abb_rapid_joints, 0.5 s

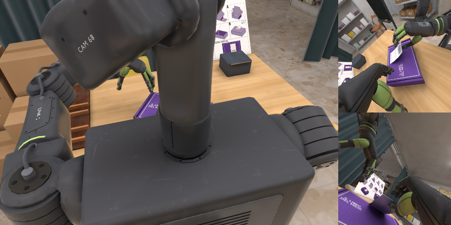R joints 22 4 -63 109 -83 -99 63, 458 -79 948, 74 -51 -45, 38 -24 89, 21, tips 15 28 125, 21 64 125, 4 64 125, -12 65 122, -28 67 109. L joints 87 10 -76 42 108 -90 -67, 571 45 950, -5 13 -99, 21 97 11, 96, tips 15 12 123, 21 -106 124, 4 -106 126, -12 -107 122, -28 -103 103. Torso joints 376. Base. Camera -201 59 1461, 75 -13 -64, -22 -97 -6
T_ROB_R: MoveAbsJ [21.5,4.0,-62.7,108.7,-82.8,-98.8,63.1], vmax, fine, tool0;
T_ROB_R: g_MoveTo 21.2;
T_ROB_R: Set_thumb [15.3,27.8,124.7];
T_ROB_R: Set_index [20.6,64.1,125.1];
T_ROB_R: Set_middle [4.2,63.9,125.4];
T_ROB_R: Set_ring [-12.1,64.6,121.8];
T_ROB_R: Set_little [-27.5,66.7,108.9];
T_ROB_L: MoveAbsJ [87.2,9.6,-75.8,42.1,107.7,-89.8,-67.5], vmax, fine, tool0;
T_ROB_L: g_MoveTo 96.0;
T_ROB_L: Set_thumb [14.7,12.2,122.5];
T_ROB_L: Set_index [21.0,-106.1,124.0];
T_ROB_L: Set_middle [3.7,-106.4,125.7];
T_ROB_L: Set_ring [-12.4,-107.0,121.8];
T_ROB_L: Set_little [-27.7,-103.0,103.0];
Set_torso [375.9];
Set_base [0.0,0.0,0.0];

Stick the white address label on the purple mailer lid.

T_ROB_R: MoveAbsJ [19.0,4.3,-65.4,104.4,-84.6,-100.3,69.1], vmax, fine, tool0;
T_ROB_R: g_MoveTo 21.6;
T_ROB_R: Set_thumb [15.3,27.8,123.7];
T_ROB_R: Set_index [20.0,64.0,125.1];
T_ROB_R: Set_middle [4.2,63.7,125.4];
T_ROB_R: Set_ring [-12.1,64.8,121.8];
T_ROB_R: Set_little [-27.5,66.8,108.9];
T_ROB_L: MoveAbsJ [87.3,9.6,-75.8,42.0,107.7,-89.9,-67.5], vmax, fine, tool0;
T_ROB_L: Set_thumb [14.7,12.3,122.5];
T_ROB_L: Set_index [21.0,-106.3,124.4];
T_ROB_L: Set_middle [3.6,-106.3,126.0];
T_ROB_L: Set_ring [-12.4,-107.0,121.9];
T_ROB_L: Set_little [-27.5,-103.9,102.4];
